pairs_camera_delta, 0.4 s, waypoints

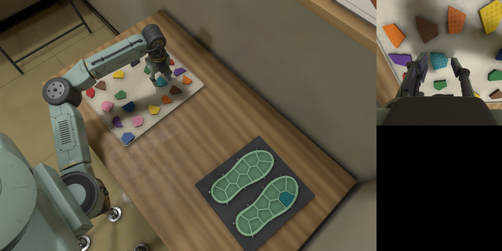R -118 -201 1090, 0 41 91, -80 55 -24, 55. Base. Camera 962, 0 -40 -91

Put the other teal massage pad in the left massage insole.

position x=+0 y=+7 z=+17 rotation rx=+0.1 ry=-0.2 rz=-0.4 | base forward=+0 left=+0 turn_left=+0.0
